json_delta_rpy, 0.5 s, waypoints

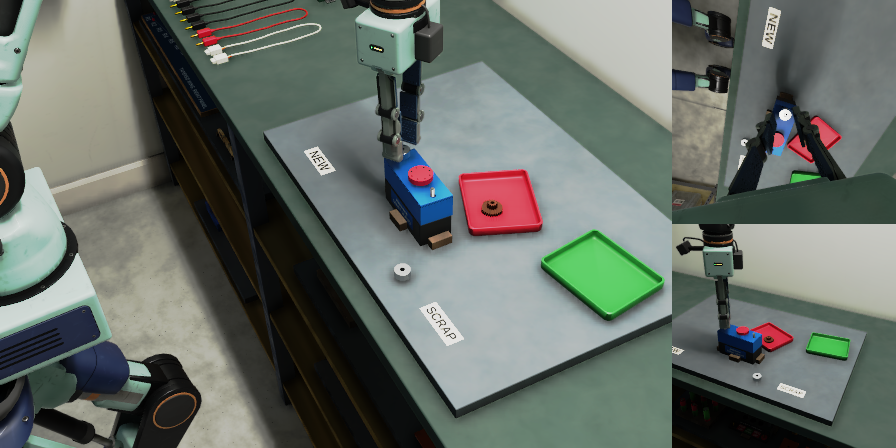R 519 -59 122, 0 0 -100, 88 47 0, 31. Base. Camera 78 -808 761, 31 68 -67, 88 -47 -7

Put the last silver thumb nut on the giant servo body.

{"arm": {"position": {"x": -71.6, "y": -121.8, "z": -7.1}, "rotation": {"roll": 0.0, "pitch": -0.1, "yaw": -22.2}}, "base": {"forward": 0.1, "left": 0.0, "turn_left": 0.0}}
